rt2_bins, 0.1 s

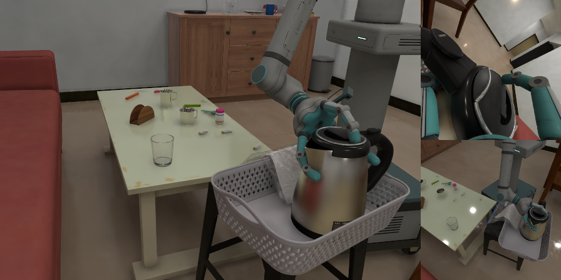R 408 563 676, -19 95 -24, 88 27 39, 127, tips 0 -93 179, 31 18 175, -78 47 180. Camera 838 1184 988, -17 -90 -39, -98 18 3

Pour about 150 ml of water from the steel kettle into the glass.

0 127 128 134 130 126 128 100 128 128 128 128 128 128 128 128 128
